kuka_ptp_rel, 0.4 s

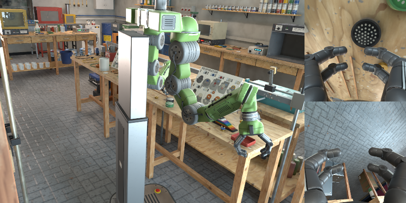R joints 72 -7 43 97 117 151 84, 215 -611 1021, 10 -30 -95, 76 -59 26, 50, tips 18 -33 132, 18 33 132, -18 33 132, -18 -33 132. L joints 48 -19 48 76 36 -109 -3, 373 515 881, 19 19 -96, -97 -14 -22, 30, tips 18 23 131, 18 -23 130, -18 -23 130, -18 23 131. Torso joints 777. Base. Camera -502 -1263 1574, 35 86 -37, 93 -36 5

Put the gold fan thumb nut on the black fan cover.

R: PTP_REL {A1 -0.02, A2 -0.08, A3 0.51, A4 -0.25, A5 -0.38, A6 0.43, A7 -0.35}
R: GRIP(50.1)
L: PTP_REL {A1 13.79, A2 -0.28, A3 2.71, A4 -3.18, A5 2.69, A6 -3.83, A7 20.79}
L: GRIP(29.6)
SET_torso({t1 -1.8})
